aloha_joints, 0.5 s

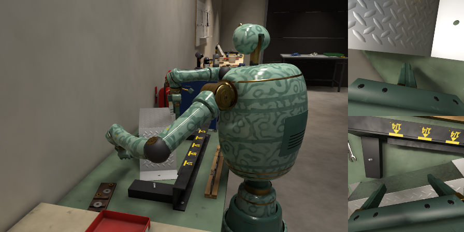R joints 100 -8 -91 64 128 -110 51, 491 93 209, -1 -2 -100, -83 56 0, 110. L joints 0 62 3 96 119 -76 61, 440 414 77, 35 -54 -76, -58 51 -63, 0. Torso joints 312. Base. Camera -627 1023 667, 74 -60 -31, -63 -77 0
[-0.004, 1.090, 0.052, 1.667, 2.075, -1.334, 1.068, 0.00, 1.745, -0.143, -1.596, 1.112, 2.242, -1.925, 0.897, 1.00, 0.312, 0.000, 0.000, 0.000]

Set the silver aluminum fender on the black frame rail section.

[0.121, 1.140, -0.064, 1.684, 2.040, -1.358, 1.204, 0.36, 1.727, -0.140, -1.589, 1.067, 2.226, -1.928, 0.843, 1.00, 0.312, 0.000, 0.000, 0.000]
